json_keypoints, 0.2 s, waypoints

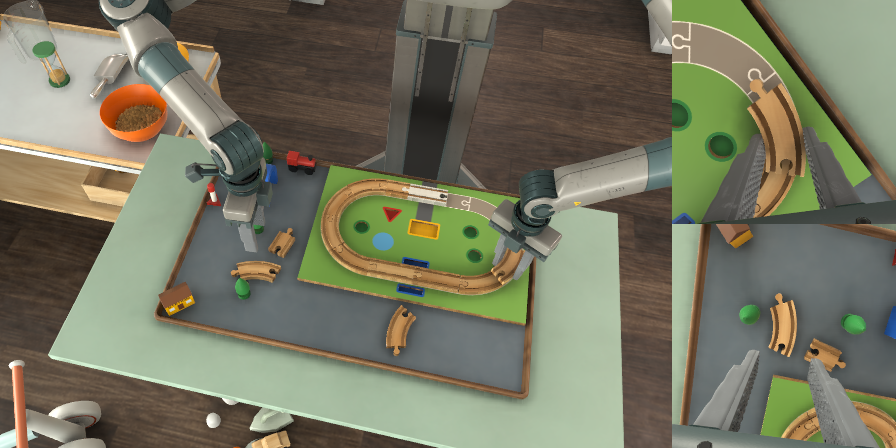R 569 -297 168, 0 0 -100, -100 -6 0, 52. L 468 221 56, 0 1 -100, 50 87 1, 40. Base. Camera 1173 9 1203, -53 -12 -84, -22 98 -1
{"right": {"points": [568.9, -297.0, 288.1, 605.0, -294.9, 168.2, 533.4, -299.0, 168.0]}, "left": {"points": [467.3, 220.7, 175.8, 482.7, 247.4, 56.0, 452.9, 195.2, 55.6]}, "base": [0.0, 0.0, 0.000]}

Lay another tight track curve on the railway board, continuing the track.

{"right": {"points": [569.4, -297.5, 287.7, 605.5, -295.3, 167.8, 533.9, -299.4, 167.6]}, "left": {"points": [459.0, 224.6, 168.9, 463.7, 234.1, 48.9, 453.8, 216.2, 48.9]}, "base": [-0.4, 0.0, 0.000]}
